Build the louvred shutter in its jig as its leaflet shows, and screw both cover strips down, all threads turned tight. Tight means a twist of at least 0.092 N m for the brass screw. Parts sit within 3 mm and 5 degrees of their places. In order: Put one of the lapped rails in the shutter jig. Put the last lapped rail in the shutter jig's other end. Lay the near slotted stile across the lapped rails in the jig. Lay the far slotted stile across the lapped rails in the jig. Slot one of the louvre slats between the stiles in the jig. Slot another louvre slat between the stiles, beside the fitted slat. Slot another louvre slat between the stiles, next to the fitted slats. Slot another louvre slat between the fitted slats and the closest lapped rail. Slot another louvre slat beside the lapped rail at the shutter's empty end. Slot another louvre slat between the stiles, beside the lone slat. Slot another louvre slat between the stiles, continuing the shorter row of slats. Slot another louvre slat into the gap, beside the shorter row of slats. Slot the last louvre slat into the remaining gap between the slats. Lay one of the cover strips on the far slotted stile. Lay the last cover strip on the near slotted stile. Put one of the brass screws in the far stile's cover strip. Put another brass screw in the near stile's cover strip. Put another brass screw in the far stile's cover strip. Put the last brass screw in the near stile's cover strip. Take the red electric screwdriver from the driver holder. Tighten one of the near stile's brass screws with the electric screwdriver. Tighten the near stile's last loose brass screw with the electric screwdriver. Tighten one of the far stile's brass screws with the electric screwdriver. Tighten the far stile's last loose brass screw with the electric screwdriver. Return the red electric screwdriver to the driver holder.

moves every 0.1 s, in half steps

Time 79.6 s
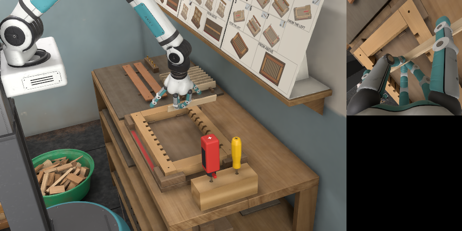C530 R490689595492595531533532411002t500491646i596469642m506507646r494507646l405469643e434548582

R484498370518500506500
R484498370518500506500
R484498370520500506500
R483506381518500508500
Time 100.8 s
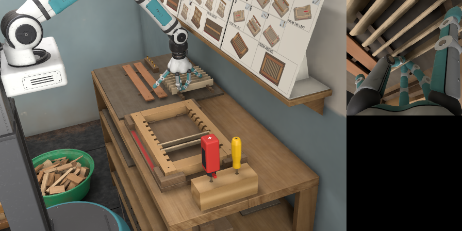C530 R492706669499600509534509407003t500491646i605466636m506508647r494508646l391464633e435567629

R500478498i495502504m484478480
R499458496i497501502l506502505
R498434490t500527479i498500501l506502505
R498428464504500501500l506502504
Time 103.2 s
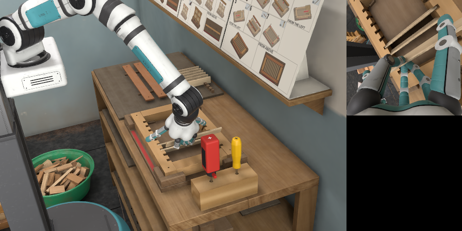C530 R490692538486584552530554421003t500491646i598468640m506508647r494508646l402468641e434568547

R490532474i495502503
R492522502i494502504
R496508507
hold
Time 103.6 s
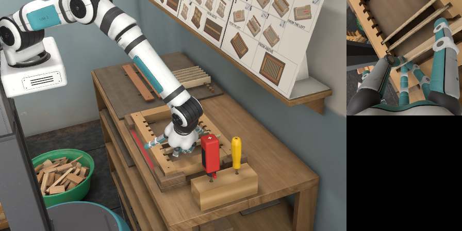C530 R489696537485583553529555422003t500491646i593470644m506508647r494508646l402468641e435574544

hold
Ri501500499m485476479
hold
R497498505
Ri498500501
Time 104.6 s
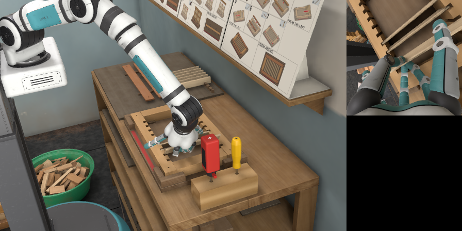C530 R489696538485583553529555422003t500491646i591470645m506507647r494508646l402468641e435573544

R496508507502502501500
R494516512502502501500
R493520514
R491522516
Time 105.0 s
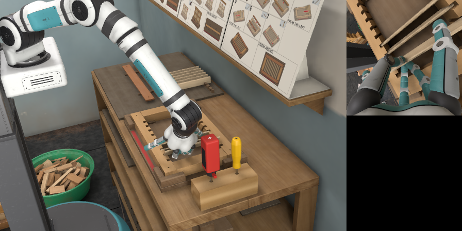C530 R488700540485583554528556422003t500491646i591470645m506507647r494508646l402468641e436575544

R491520516
R493514512
R494508508
R497504505
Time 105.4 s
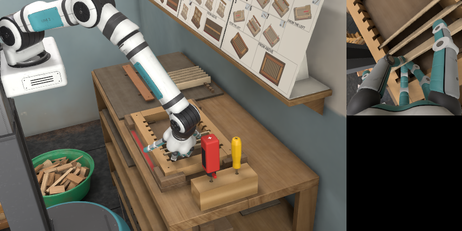C530 R487703542485583554528556422003t500491646i591470645m506507647r494508646l402468641e437577544

Rt500526480m486475479r515478480
hold
hold
Rt500514491m492487490r508488491l499500500
Rt500501500m499500500r500500501
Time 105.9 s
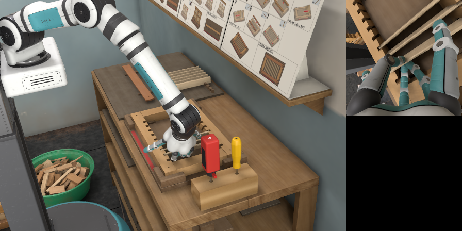C530 R487703542485583554528556422003t500490646i591470645m506508647r494508646l402468641e437577544

Rt500499500m500501500r500501500
Rr500501500
Rt500500499m500500499r500500499l501500501
Rt500500499m500500499r500500499l500500501
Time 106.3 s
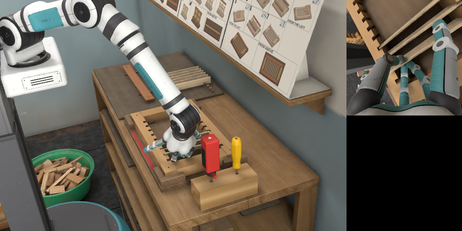C530 R487703542485583554528556422008t500488647i591470645m507510647r493510647l401468641e437577544

Rt500498499m501502499r499502499l501500501
Rt500497499
Rm501501500
Rt500499500i508497495m501501500r499501500l494498496
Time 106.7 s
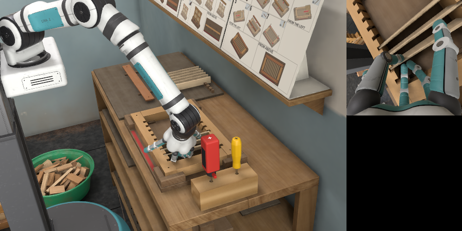C530 R487703542485583554528556422012t500486645i591470645m508511647r492511646l402468642e437577544

R500492498t500500501i513496492m501501500
R502480489l494498495
R505456485i512497492l495498496
R508426482i509497493l490497492
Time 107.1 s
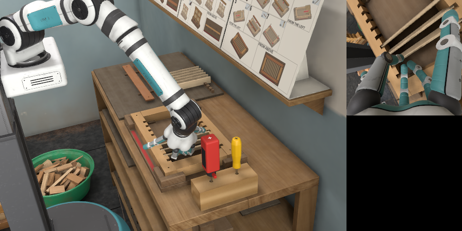C530 R488697540485583554528556422013t500486646i606466636m509512646r491512646l398467638e436575544

R506424515496500499500t500499500i508497493l490497491
R501448574491500498500l492497493
R498476622487498497500i503499497l494498494
R496490634487498497500i503499497l496499496
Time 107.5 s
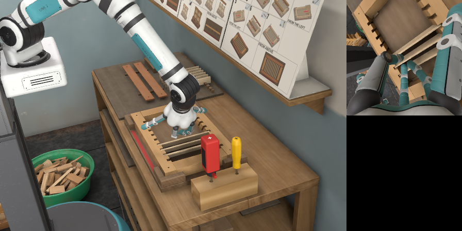C530 R489688557486587548530550419014t500485646i610464632m509512646r491512646l391464633e434561554

R496496634486500495500l496499496
R494498633486500495500l498499498
R494496633486500495500i503499497l498499498
R494498633486500495500
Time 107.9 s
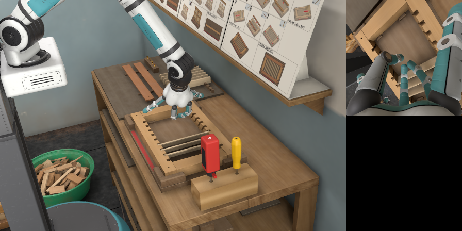C530 R488688585489592539531540414014t500485646i611464631m509512646r491512646l392465633e434551571

R496498632489500496500l496499496
R496498632489500496500
R494498633486500495500l496499496
R494496633486498495500l498499498
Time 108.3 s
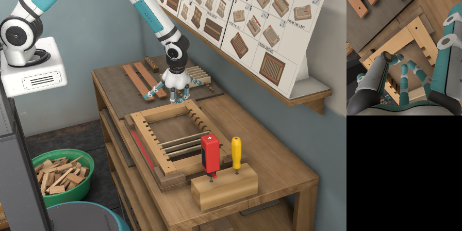C530 R487688613492595529532530410014t500485646i611464631m509512646r491512646l391465633e433547589

R496496632488498494500
R498498632488500494500
R496498632488500494500l496499496
R494498633488500494500
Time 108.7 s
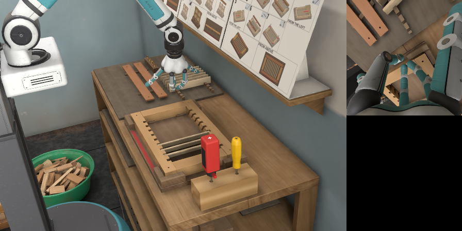C530 R487688641495598520534520408014t500485646i611464631m509512646r491512646l392465633e430547607

R496498632489500496500
R495500630487500497500l498499498
R497514618489500496500l495498496
R496536599491500496500
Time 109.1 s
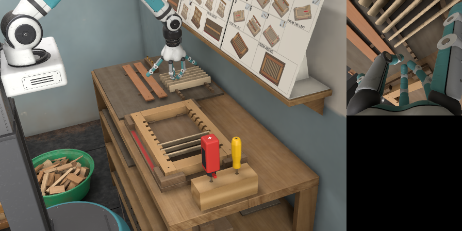C530 R486691668497599511534511407014t500485646i611464631m509512646r491512646l390464632e428552624

R497548568495500497500l496499496
R498542533
R499526506500500498500l499500499
R499510496
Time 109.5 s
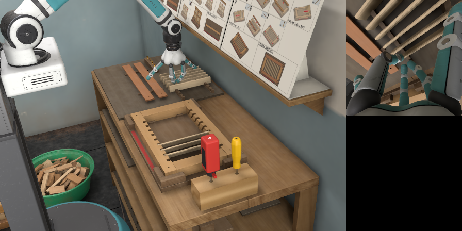C530 R486699675499600508534508406014t500485646i611464631m509512646r491512646l388464629e429561631

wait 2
R500498498
hold
R499498496
R501498494
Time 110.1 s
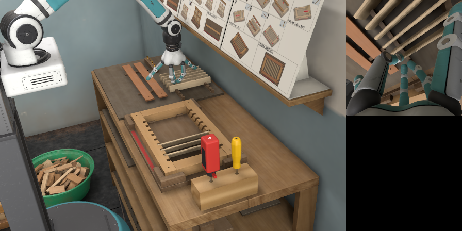C530 R486699675499600508534508406014t500485646i611464631m509512646r491512646l388464629e430561631

hold
hold
hold
R500506498502500500500
R500516498
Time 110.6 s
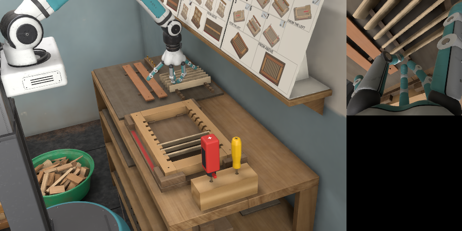C530 R487699674499600509534509406014t500485646i611464631m509512646r491512646l388464629e430561631

R500524498
R500526500
R498522499
R498514499
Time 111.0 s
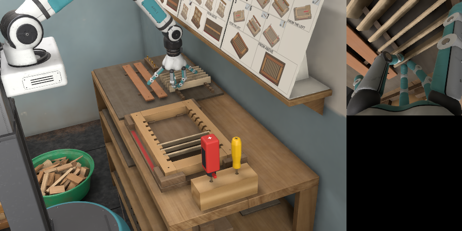C530 R487705674499600509534509406014t500485646i611464631m509512646r491512646l388464629e432565632

hold
hold
hold
Rt500503500i502500498m498498500r502498500
Rt500505500m497496500r503497500
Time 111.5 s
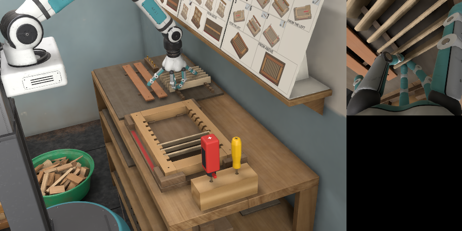C530 R487706675499600509534509407012t500486647i611464631m508511647r492511646l388464629e432566632

Rr503496500
Rt500505500m497496500r503496500
Rt500500499r502497500
Rt500511493i501499499m493492494r506492494l502501502
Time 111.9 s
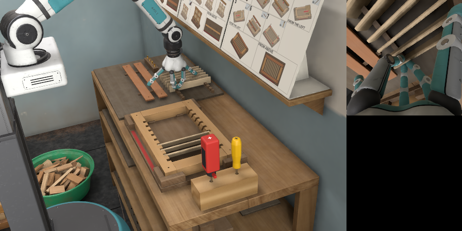C530 R487706674499600509534509407007t500488647i610465632m507509648r493509648l388464629e432565632

Rt500522484i499500501m488484486r512484486l505502505
Rt500529477i496501504m484478479r516479479l506502505
R500492498t500527479i493502506m485479481r515480481l506502505
R500480498i493502506l506502505
